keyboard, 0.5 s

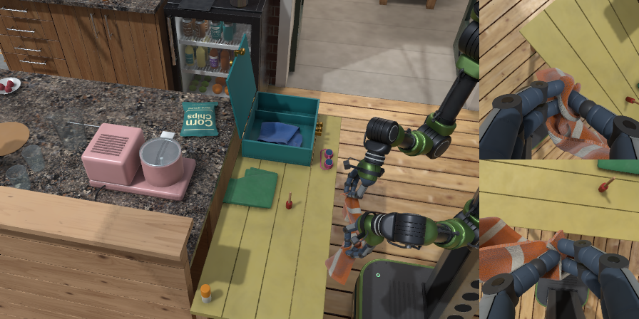R 354 1165 987, -31 95 6, 0 -7 100, 0, tips 0 -8 144, 12 6 147, -12 8 146. L 319 1167 770, -30 95 6, -52 -21 83, 0, tips 0 15 144, 12 -2 146, -12 -1 146. Base. Camera 1472, 0 72 70, 100 1 0

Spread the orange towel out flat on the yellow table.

R> w1 L> w1 B 0 -1 0.0
